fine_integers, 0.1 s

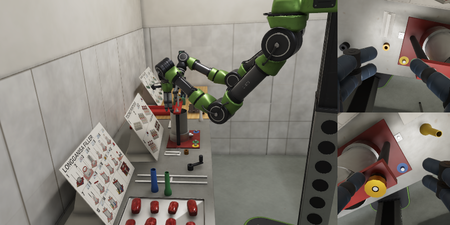R 691 -194 1039, 0 0 -100, -9 -100 0, 70, tips 0 -44 146, 12 43 147, -12 43 147. L 631 77 1076, -3 0 -100, 42 -91 -2, 40, tips 0 29 146, 12 -28 147, -12 -28 147. Base. Camera -4 1304 1567, 43 -83 -36, -90 -44 -5
69053,-19424,103872,-31382,1412,21,6970,0,-4412,14564,1152,4254,14673,-1151,4281,14686,63104,7683,107571,-30575,-6737,406,3998,0,2887,14552,1152,-2812,14658,-1152,-2830,14657,0,0,0

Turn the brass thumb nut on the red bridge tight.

69200,-19595,103881,-31389,1389,22,6986,0,-4470,14563,1152,4290,14674,-1152,4317,14687,63108,7696,107554,-30570,-6736,393,4033,0,2831,14587,1151,-2779,14650,-1151,-2928,14730,-4,17,4
